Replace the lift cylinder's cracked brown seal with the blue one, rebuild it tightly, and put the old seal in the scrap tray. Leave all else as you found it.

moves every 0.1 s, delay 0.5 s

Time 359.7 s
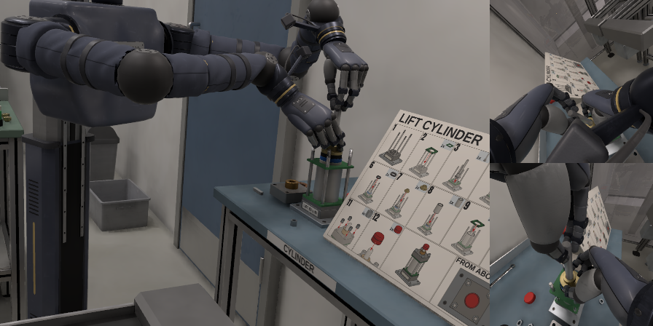C515 R554568543549580535557500418017t511524624i515570625m506543574r490540566l479539559e461534488 L555546543504600492455509589007t516465624i523444625m507442625r490457556l478458551e538535641

Rt502505499i500495499m500500499r500500499l500500499
Ri500496499m500500497r500500497l501500497 Lt499489497
L499498500
R500500501t500501500i500498500m500500497r500500497
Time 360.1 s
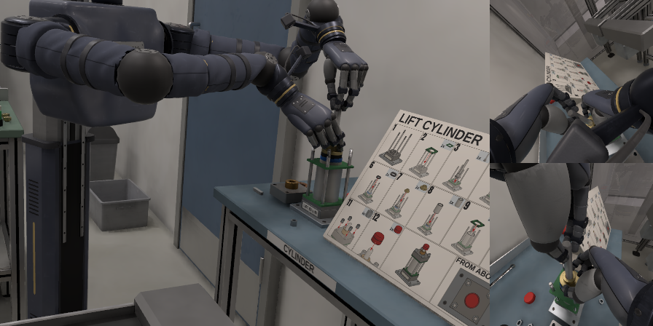C515 R554568543549580535558500418018t513524624i516570625m506543574r490540566l479539559e461534488 L555546543504600492455509589007t516465625i523444625m507442625r490457556l478458551e538535641

R501501501m500500497r500501497l500501498
R501502502m500500497
R498502502t499502500i500497500 L499499500
R496502501
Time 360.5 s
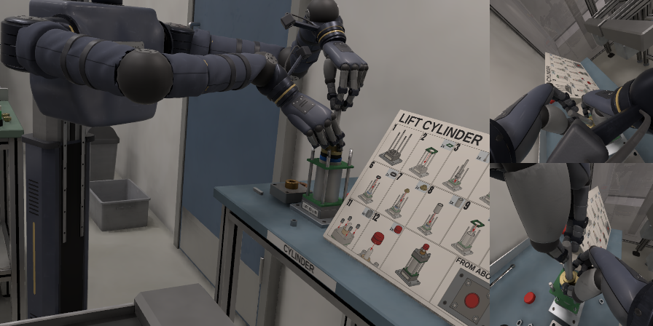C515 R554568543549580535558500418014t516527624i515569625m506543572r490540564l479539558e461534488 L555546543504600492455509589007t516465625i523444625m507442625r490457556l478458551e538535641

R496502498i500496499
R499502497 L499499500
R502502497t499501500i500497499m500500501
R502502500t499501500i500498500r500500501l500499501 L500499501
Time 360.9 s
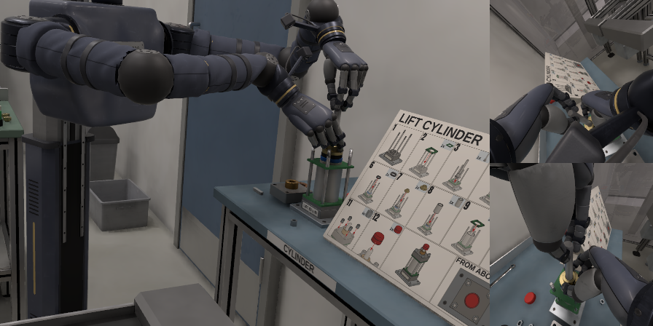C515 R554569544549580535558500418014t516527624i515569625m506543569r490541561l479540555e461534488 L555546543504600492455509589007t515466625i523444625m507442625r490457556l478458551e538535641

R502502502t499501500i500499500m500500502r500500502
R500502503m500500502l500499502 L499499500
R497502503i500499500m500500502r500500502e501497501
R496502501 L499498500
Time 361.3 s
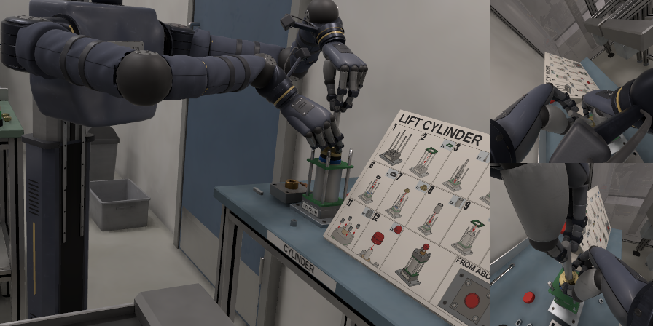C515 R554569543549580535558500418014t516526624i515568625m506543568r490541561l479540555e461534488 L555547543504600492455509589007t515466625i523445625m507442625r490457556l478458551e537535641

R497501498t499499500i500499500m500500502l501500501 L499498500
R499502497 L499499500t499489496i500503499
R502502498 L500499500
R502502499r500499501 L500499500
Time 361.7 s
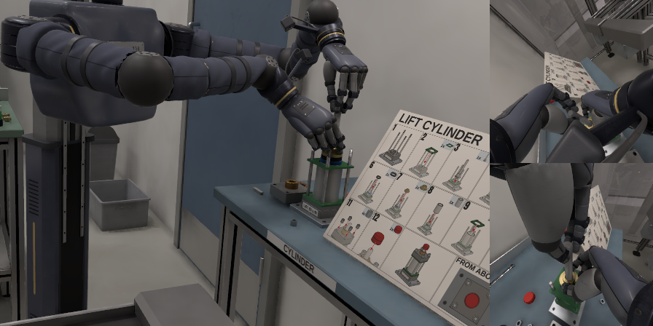C515 R555570544549580535557500418014t516527624i515568625m507543570r490541563l478539557e461535488 L555547543504600492455509589008t515466625i523445625m507442625r490457556l478458551e537535642

R502501502
R500501504l500500501 L499499501
R497501504
R496502501 L499499500
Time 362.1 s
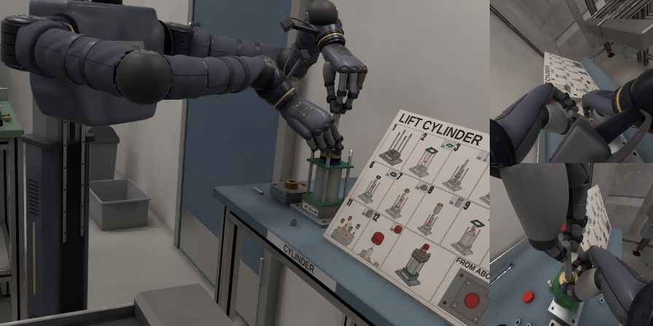C515 R554570543549580535558500418014t516526624i515568625m507543572r490541564l479539558e461534488 L555548543504600492455509589007t515466625i523445625m507442625r490457556l478458551e537535642

R497501498 L499499500
R498502498 L499499500
R500502499
R501502500 L500499500
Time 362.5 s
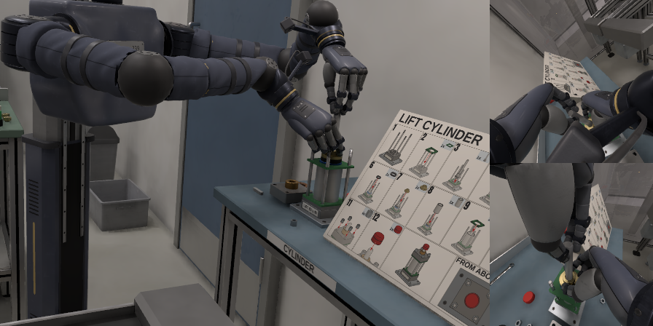C515 R555571544549580535557500418014t516527624i515568625m507543572r490540565l479539558e461534488 L555548543504600492455509589007t515466624i524445625m507442625r490457556l478458551e537536642

R501502500
L500499500
hold
hold
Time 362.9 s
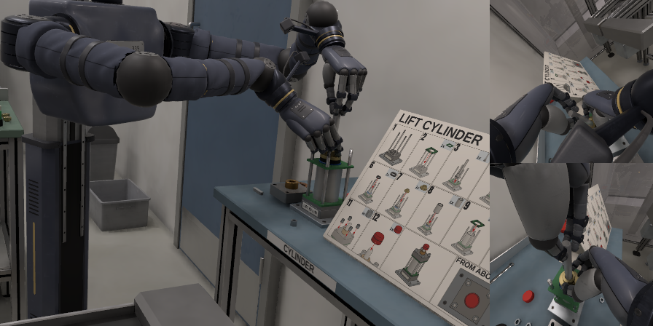C515 R554571543550580535558500418014t516527624i515569625m506543572r490540565l479539559e461535488 L555548543504600492455509589007t515466624i524445625m507442625r490457556l478458551e537536642

hold
L500499500
L501499500
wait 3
R499493499
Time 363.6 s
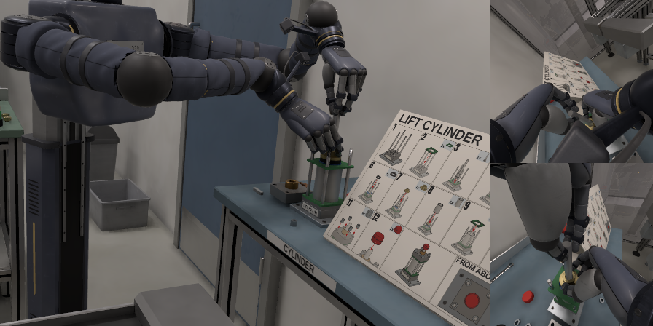C515 R554571543549580534557499418014t516526624i515569625m506543572r490540565l479539559e461535488 L555549543504600492455509589007t515466624i524445625m507442625r490457556l478458551e537536642

R495483497
R487468492t500498500i500500499e492482489
R479460487i500501500m500501502r500500501l500500501e486477482
R472461482501499499500t500498500e479479477 Le500500500
R466469479501498499500 L498498500
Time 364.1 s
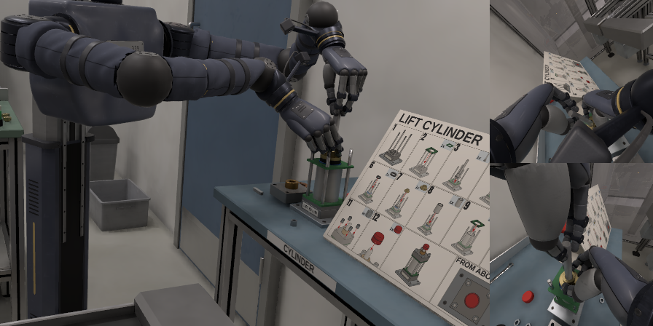C515 R554571543549580534557500418014t515526624i515569625m506543572r490540565l479539559e461534488 L555549543504600492455509589007t515466624i524445625m507442625r490457556l478458551e537536642

R461485477502495498500 L499499500
R457501475502494498500 L499501500
R455509473503493497500e447513467 L499503500
R454510474503493497500e442512470 L499504501
